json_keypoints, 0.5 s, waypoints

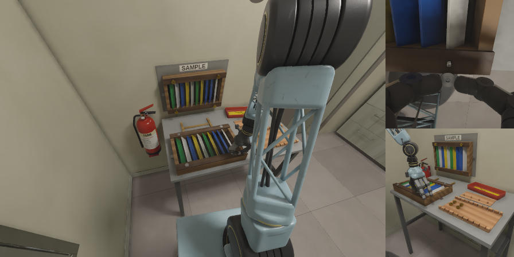R 484 -165 89, 0 0 -100, 10 -99 0, 14, tips 0 -22 158, 30 100 174, 0 16 160, -30 101 173. Base. Camera 21 191 795, 71 -10 -70, -15 -99 0
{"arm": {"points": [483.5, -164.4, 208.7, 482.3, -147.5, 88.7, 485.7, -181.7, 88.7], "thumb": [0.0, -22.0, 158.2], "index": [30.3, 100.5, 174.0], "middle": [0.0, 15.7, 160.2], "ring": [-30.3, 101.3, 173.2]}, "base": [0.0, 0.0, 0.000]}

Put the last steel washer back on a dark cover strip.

{"arm": {"points": [494.8, -164.6, 197.6, 494.2, -154.8, 77.6, 496.3, -174.7, 77.6], "thumb": [0.0, -18.4, 156.5], "index": [30.3, 100.1, 174.2], "middle": [0.0, 10.3, 158.1], "ring": [-30.3, 101.0, 173.4]}}
